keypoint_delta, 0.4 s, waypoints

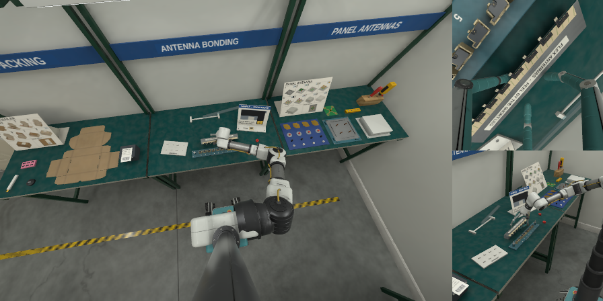R -67 1130 641, -17 90 41, -33 -44 83, 71, tips 0 -39 199, 37 21 200, -38 22 200. Base. Camera 1161, 0 91 41, 100 0 0

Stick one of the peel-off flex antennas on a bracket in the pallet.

R499498503495492515505504489t500509499i500500500
